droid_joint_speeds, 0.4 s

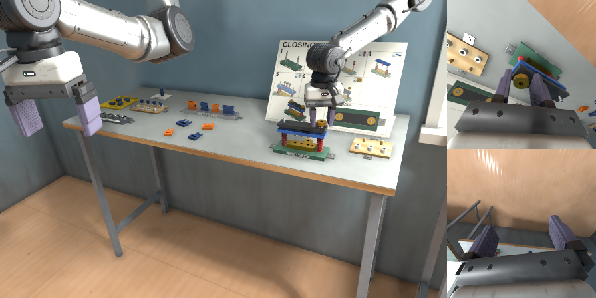R joints 29 -10 16 88 -18 -113 -17, 547 -257 1118, 0 0 -100, 0 -100 0, 94. L joints -33 32 -42 117 -2 -72 55, 68 182 912, 0 0 -100, 6 -100 0, 36. Torso joints 644. Base. Camera 968 80 1304, -87 -18 -47, -16 98 -8

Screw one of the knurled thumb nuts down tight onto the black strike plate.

[0.00, 0.00, 0.00, 0.00, 0.00, -0.01, 0.00, 0.00, -0.35, -0.48, 0.59, 0.01, -0.09, 0.03, 1.10, 1.00, -0.003, 0.000, 0.000, 0.000]
